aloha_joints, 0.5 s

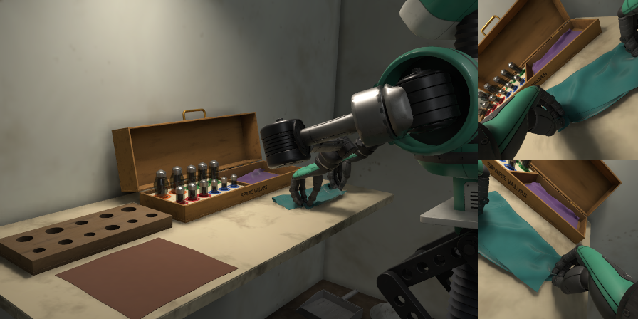R joints -54 118 30 115 37 -32 80, 502 -270 795, 2 2 -100, 99 11 2, 1, tips 14 40 124, 21 56 126, 4 56 125, -12 55 121, -28 57 110. L joints 77 16 -94 100 29 -83 91, 482 -61 796, 3 0 -100, -100 -1 -3, 3, tips 13 -37 125, 21 -55 125, 4 -55 125, -13 -55 122, -28 -57 110. Torso joints 224. Base. Camera -275 1064 1209, 66 -72 -21, -73 -68 2
[1.343, 0.282, -1.642, 1.746, 0.498, -1.455, 1.590, 0.03, 0.013, -0.037, 0.125, 0.021, -0.055, 0.125, 0.004, -0.055, 0.125, -0.013, -0.055, 0.122, -0.028, -0.057, 0.110, -0.944, 2.063, 0.523, 2.007, 0.646, -0.550, 1.398, 0.01, 0.014, 0.040, 0.124, 0.021, 0.056, 0.126, 0.004, 0.056, 0.125, -0.012, 0.055, 0.121, -0.028, 0.057, 0.110, 0.224, 0.000, 0.000, 0.000]

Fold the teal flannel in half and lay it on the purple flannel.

[1.343, 0.282, -1.641, 1.746, 0.500, -1.457, 1.589, 0.00, 0.015, -0.043, 0.123, 0.021, -0.049, 0.125, 0.004, -0.050, 0.125, -0.013, -0.046, 0.122, -0.028, -0.049, 0.110, -0.936, 2.061, 0.518, 2.010, 0.653, -0.550, 1.392, 0.00, 0.015, 0.045, 0.124, 0.021, 0.051, 0.125, 0.004, 0.051, 0.125, -0.013, 0.047, 0.121, -0.027, 0.049, 0.109, 0.223, 0.000, 0.000, 0.000]
